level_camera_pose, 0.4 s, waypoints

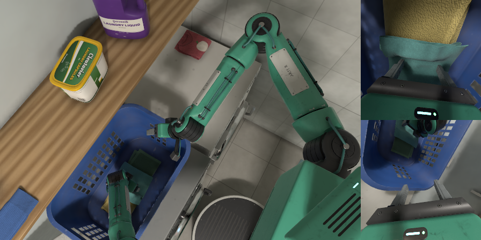R -100 1024 350, -55 81 21, -83 -53 -16, 70. L -268 1382 213, 4 100 7, -87 0 50, 89. Base. Camera 1403, -2 93 36, 100 2 0
R475756338445581521417447484070 L433846303504600507413500550089 B500500500

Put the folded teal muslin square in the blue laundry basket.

R475756338445581521416447484070 L432846304504600507413500550089
